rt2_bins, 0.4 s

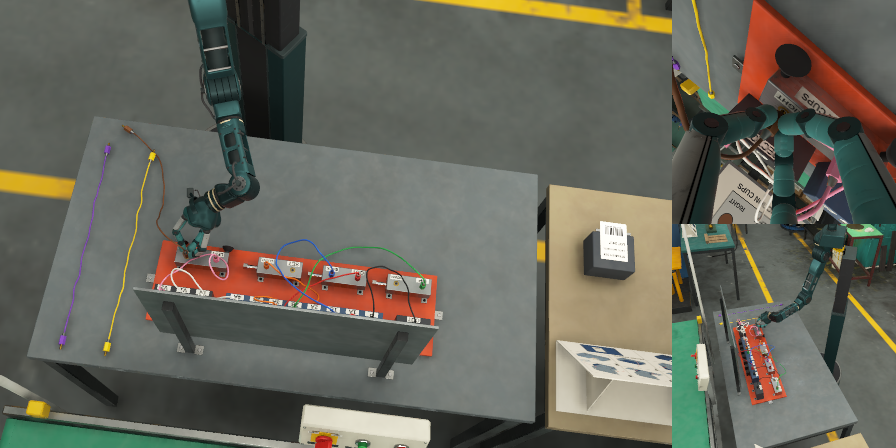R 489 258 64, 65 7 -75, -43 85 -29, 7, tips 0 -16 152, 3 2 146, -14 8 152. Base. Camera 864 904 1927, -34 -19 -92, -62 78 6

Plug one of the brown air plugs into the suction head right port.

0 128 128 128 128 128 128 213 128 127 128 135 132 131 128 128 128 128 128 128
